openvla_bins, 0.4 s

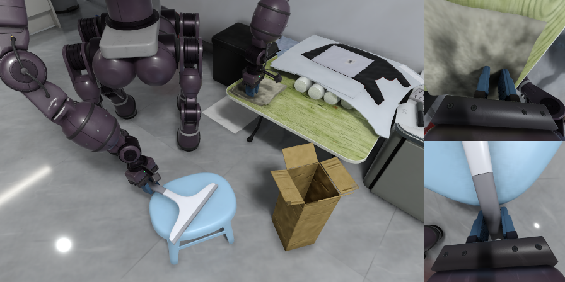R -215 160 1008, 27 77 58, -54 62 -57, 26. L 171 -212 1221, 0 68 73, -59 59 -55, 20. Camera 1053, -1 -69 -72

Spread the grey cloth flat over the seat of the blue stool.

128 128 128 128 128 128 0 128 130 130 128 128 128 54
